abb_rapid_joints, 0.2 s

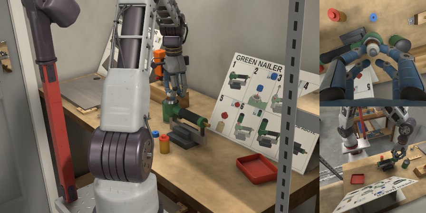R joints -39 29 97 0 54 -33, 733 359 154, 0 0 -100, 31 95 0, 23, tips 19 -19 146, 18 20 147, -18 13 145, -18 -13 145. Torso joints 386. Camera -124 -750 744, 53 74 -41, 80 -60 -6
MoveAbsJ [-39.1,29.3,96.9,0.0,53.7,-32.9], vmax, fine, tool0;
g_MoveTo 22.7;
Set_thumb [18.6,-18.5,146.4];
Set_index [18.4,20.1,147.1];
Set_middle [-18.4,12.9,145.3];
Set_ring [-18.4,-13.2,145.0];
Set_torso [385.8];

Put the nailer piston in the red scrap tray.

MoveAbsJ [-39.1,29.2,96.8,0.0,53.9,-32.8], vmax, fine, tool0;
g_MoveTo 6.7;
Set_thumb [18.6,-11.7,144.3];
Set_index [18.4,10.3,143.4];
Set_middle [-18.4,9.4,143.9];
Set_ring [-18.4,-9.3,143.5];
